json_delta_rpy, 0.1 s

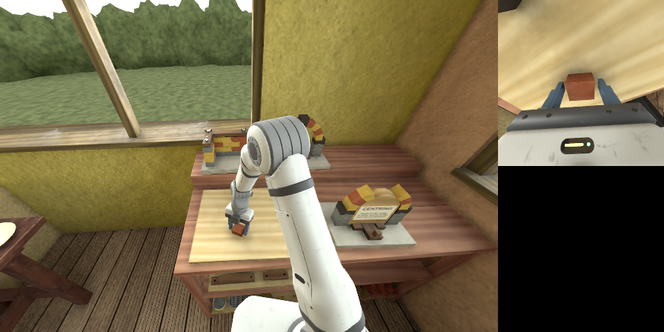R 423 265 40, -18 5 -98, -26 -97 0, 65. Base. Head 8 39. Camera 8 162 753, 77 10 -63, 13 -99 0

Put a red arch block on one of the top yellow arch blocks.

{"arm": {"position": {"x": -0.4, "y": -0.1, "z": -1.1}, "rotation": {"roll": 0.0, "pitch": 0.1, "yaw": 0.0}, "grip": 0.39}}
